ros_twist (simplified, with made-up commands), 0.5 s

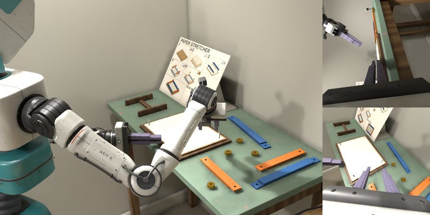R 498 -514 128, 63 23 -74, 34 -94 0, 46. L 482 -307 35, 46 -89 -6, -5 4 -100, 6. Base. Camera -583 -990 771, 77 48 -43, 50 -87 -7

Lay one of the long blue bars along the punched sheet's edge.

right_twist: {linear: {x: 0.000, y: 0.000, z: 0.000}, angular: {x: 0.00, y: 0.00, z: 0.00}}
right_gripper: {position: 0.046}
left_twist: {linear: {x: 0.037, y: 0.111, z: 0.096}, angular: {x: -0.03, y: -0.01, z: 0.27}}
left_gripper: {position: 0.008}
cmd_vel: {linear: {x: 0.000, y: 0.000}, angular: {z: 0.000}}
